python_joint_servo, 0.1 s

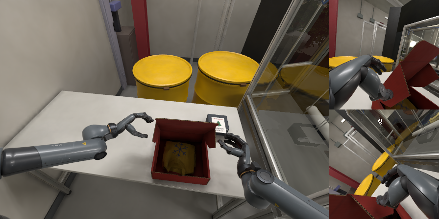R joints -8 64 -34 125 135 37 10, 506 -210 224, 70 70 -15, 69 -71 -14, 36, tips 17 20 123, 26 73 125, 6 73 125, -15 73 121. L joints 26 75 -66 114 58 18 51, 519 135 237, 8 -83 -54, -92 15 -36, 57, tips 16 -10 124, 27 -83 125, 6 -83 125, -16 -84 121. Torso joints 813. Base. Head 7 46. Camera 131 10 769, 69 8 -72, 12 -99 0
right.servo_j([-0.133, 1.125, -0.590, 2.189, 2.351, 0.647, 0.168])
right.gripper.move(0.036)
right.move_thumb(0.017, 0.020, 0.123)
right.move_index(0.026, 0.073, 0.125)
right.move_middle(0.006, 0.073, 0.125)
right.move_ring(-0.015, 0.073, 0.121)
left.servo_j([0.450, 1.310, -1.160, 1.987, 1.015, 0.314, 0.890])
left.gripper.move(0.057)
left.move_thumb(0.016, -0.010, 0.124)
left.move_index(0.027, -0.083, 0.125)
left.move_middle(0.006, -0.083, 0.125)
left.move_ring(-0.016, -0.084, 0.121)
torso.move(0.813)
base.move(0.000, 0.000, 0.000)
head.move(0.119, 0.800)

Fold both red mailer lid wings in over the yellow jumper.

right.servo_j([-0.117, 1.115, -0.593, 2.190, 2.369, 0.661, 0.149])
left.servo_j([0.595, 1.321, -1.298, 1.951, 0.871, 0.345, 0.991])
left.move_middle(0.006, -0.084, 0.125)
left.move_ring(-0.016, -0.083, 0.121)
